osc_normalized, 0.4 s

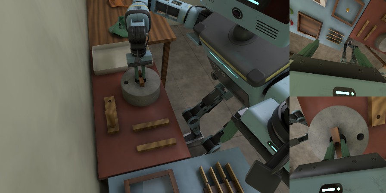R 443 -212 112, 5 20 -98, 98 -21 1, 19. L 473 350 426, 0 0 -100, 0 -100 0, 110. Base. Camera 679 363 751, -25 -56 -79, -91 42 -1

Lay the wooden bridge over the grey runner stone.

[-0.001, 0.002, -0.087, 0.000, 0.000, 0.000, 1.00, 0.000, 0.000, 0.000, 0.000, 0.000, 0.000, -1.00, 0.000, 0.000, 0.000]
